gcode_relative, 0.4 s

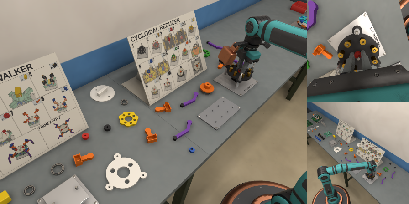R 621 -70 73, 1 0 -100, -100 1 -1, 19. Base. Camera -38 772 741, 63 -36 -69, -43 -90 7

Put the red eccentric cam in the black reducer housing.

G91 G1 X0.3 Y-1.1 Z-0.6 A0.0 B0.1 C-0.5 S34.0
